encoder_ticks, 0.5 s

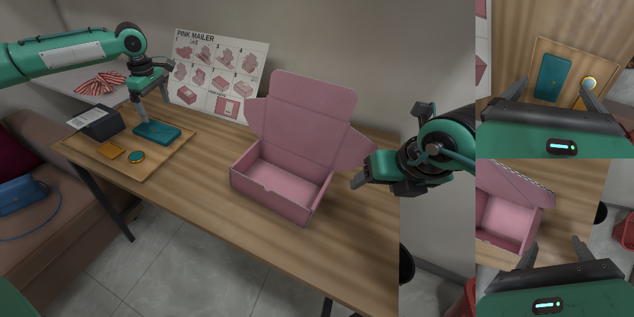R joints 118 53 -117 107 -85 61 -155, 629 -258 157, 33 17 -93, 45 -89 -1, 71. L joints 96 59 -91 92 94 -91 -46, 623 392 132, 4 -4 -100, -98 -20 -3, 108. Torso joints 515. Base. Camera 228 -169 523, 61 38 -70, 53 -85 0
3385,2650,714,3265,1081,2737,290,71,3135,2722,1016,3094,3114,1016,1528,108,515,0,0,2048

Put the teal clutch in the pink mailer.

3384,2649,713,3265,1080,2735,292,71,3105,2735,981,3059,3086,1046,1382,108,516,0,0,2048
